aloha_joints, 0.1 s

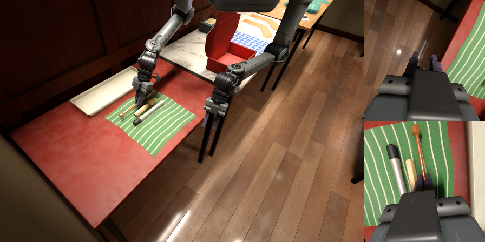R joints -45 -9 36 118 -19 -50 34, 162 -464 39, 30 -29 -91, -70 -71 0, 7. L joints 8 -1 -61 88 14 -71 19, 360 -139 65, 33 -23 -92, -49 -87 4, 34. Torso joints 561. Base. Camera 915 -370 746, -65 12 -75, 11 99 6
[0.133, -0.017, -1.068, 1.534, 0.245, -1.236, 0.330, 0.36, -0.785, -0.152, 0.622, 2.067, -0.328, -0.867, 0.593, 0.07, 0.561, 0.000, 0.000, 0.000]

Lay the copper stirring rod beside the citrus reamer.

[0.168, -0.047, -1.174, 1.492, 0.284, -1.186, 0.341, 0.36, -0.779, -0.141, 0.594, 2.011, -0.275, -0.827, 0.555, 0.00, 0.561, 0.000, 0.000, 0.000]
